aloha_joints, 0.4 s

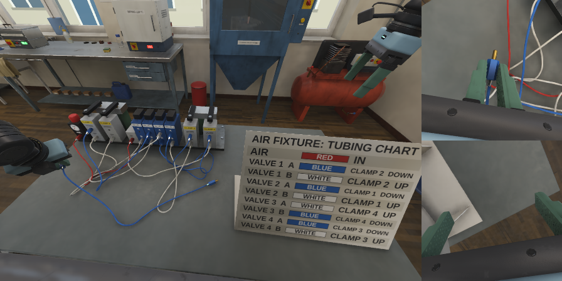R joints 133 35 -93 45 105 -104 -60, 621 -363 1189, 6 17 -98, 95 -31 0, 110. L joints 16 75 9 124 51 -92 69, 422 512 977, 37 33 -87, 66 -75 0, 15. Torso joints 450. Base. Head 5 44. Camera 170 7 1369, 72 6 -69, 9 -100 0
[0.281, 1.301, 0.162, 2.169, 0.885, -1.604, 1.211, 0.13, 2.316, 0.613, -1.622, 0.779, 1.832, -1.813, -1.040, 1.00, 0.450, 0.000, 0.000, 0.000, 0.087, 0.768]

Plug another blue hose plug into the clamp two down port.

[0.750, 1.174, -0.189, 1.919, 0.943, -1.481, 0.693, 0.00, 2.318, 0.612, -1.621, 0.776, 1.832, -1.814, -1.042, 1.00, 0.450, 0.000, 0.000, 0.000, 0.089, 0.766]
